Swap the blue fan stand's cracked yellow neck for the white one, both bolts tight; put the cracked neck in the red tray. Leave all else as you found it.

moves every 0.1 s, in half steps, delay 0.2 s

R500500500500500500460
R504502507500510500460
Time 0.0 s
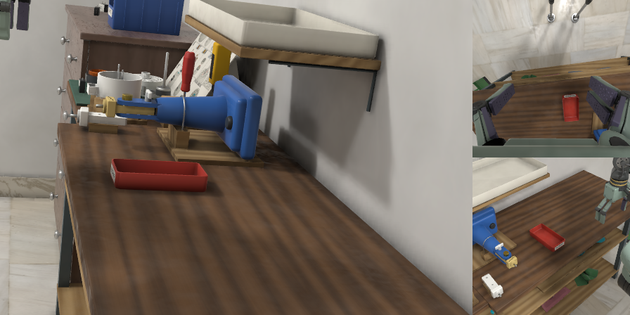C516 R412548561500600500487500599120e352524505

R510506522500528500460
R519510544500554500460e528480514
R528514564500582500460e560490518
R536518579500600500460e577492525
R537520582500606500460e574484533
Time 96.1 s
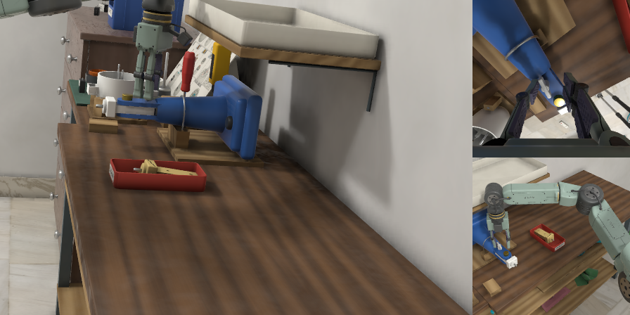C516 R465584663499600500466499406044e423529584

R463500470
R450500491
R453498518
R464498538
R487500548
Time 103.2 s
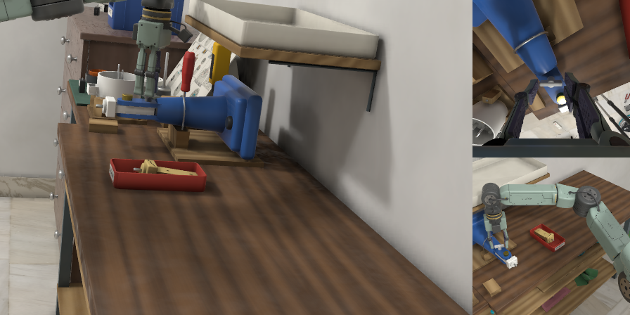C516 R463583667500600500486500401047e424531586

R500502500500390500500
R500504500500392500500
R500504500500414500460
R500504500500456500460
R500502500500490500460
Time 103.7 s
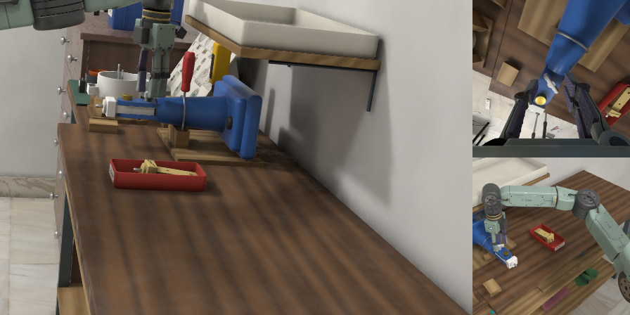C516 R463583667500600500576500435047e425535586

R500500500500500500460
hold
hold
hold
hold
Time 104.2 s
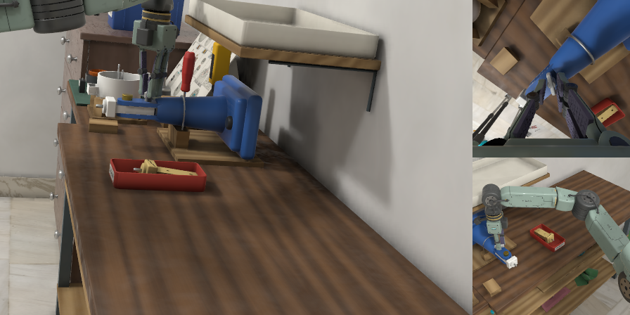C516 R463584667500600500587500451015e425536586

hold
hold
R498498501500526500500
R498498501500570500500e500500500
R500498500500576500500
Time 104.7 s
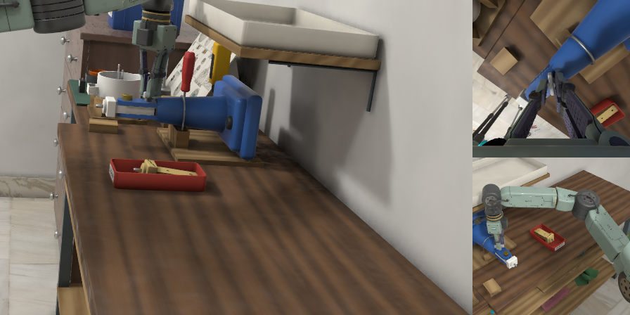C516 R463584667500600500587500451013e425536586

R500498500500546500500
hold
hold
R498498501500506500516
hold
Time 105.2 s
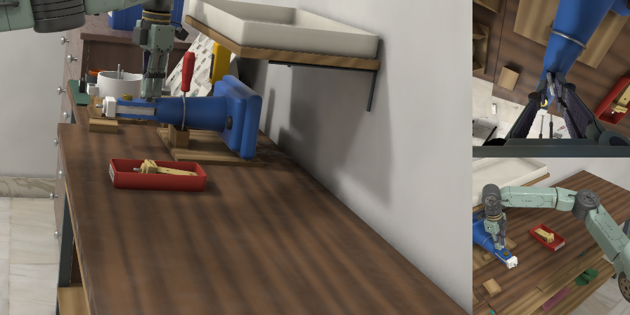C516 R463584667500600499562499421014e425536586

hold
R500500500
hold
hold
hold
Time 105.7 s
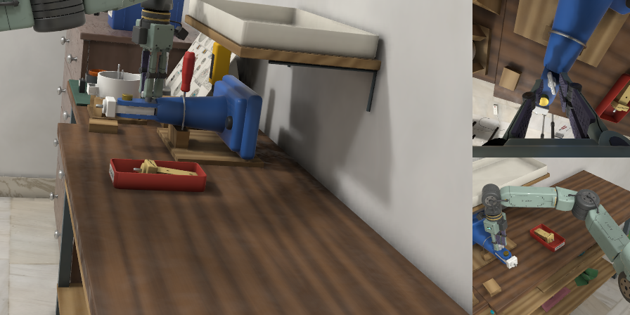C516 R463584667500600500560499420031e425536586

hold
R500490500
R497478499
R489458497
R477444494500500500540
R452440487500500500540
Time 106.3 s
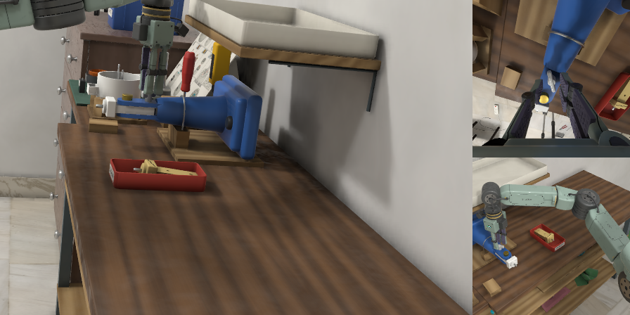C516 R462581667500600499559500420031e425535586

R436446482500500500540
R443458483501500502540
R462474489501500502534
R481490494
hold
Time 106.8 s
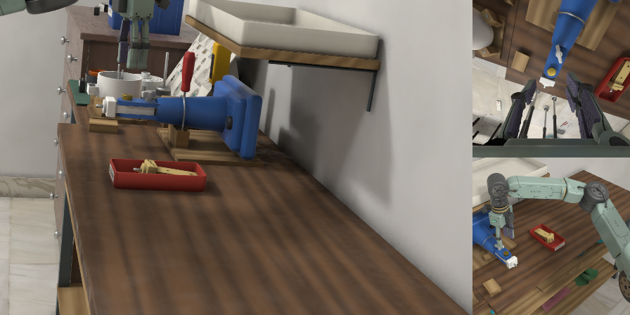C516 R450567664501600500559500420059e422527580

hold
hold
R500500500
hold
hold
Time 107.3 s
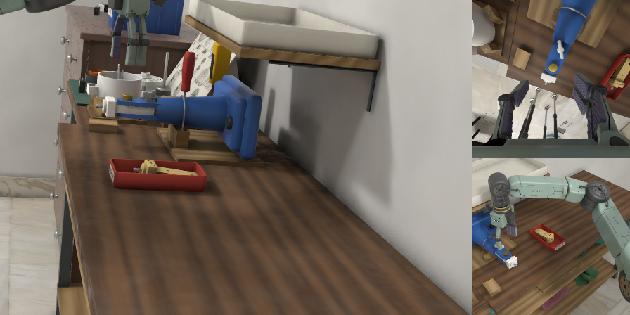C516 R448566663500600500559500420080e422526579

hold
hold
hold
hold
hold
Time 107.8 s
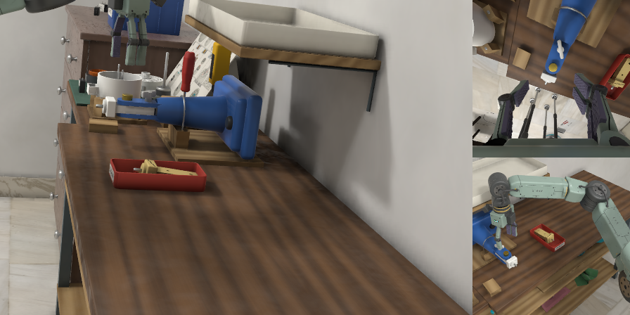C516 R448566663500600500559500420080e422526579

done
